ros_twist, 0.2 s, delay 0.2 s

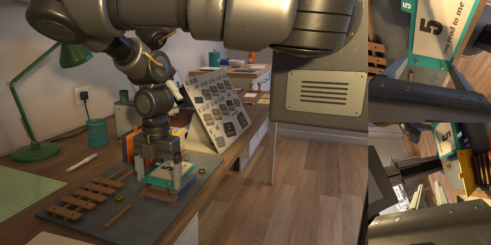R 474 -57 225, -73 20 -65, 65 -5 -76, 25. L 408 149 63, 0 0 -100, -100 -6 0, 99. Base. Camera 9 701 422, 48 -83 -29, -87 -49 -2

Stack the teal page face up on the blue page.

right_twist: {linear: {x: 0.000, y: 0.000, z: 0.000}, angular: {x: 0.00, y: 0.00, z: 0.00}}
right_gripper: {position: 0.025}
left_twist: {linear: {x: 0.002, y: 0.000, z: -0.023}, angular: {x: 0.00, y: 0.00, z: 0.00}}
left_gripper: {position: 0.088}
cmd_vel: {linear: {x: 0.000, y: 0.000}, angular: {z: 0.00}}
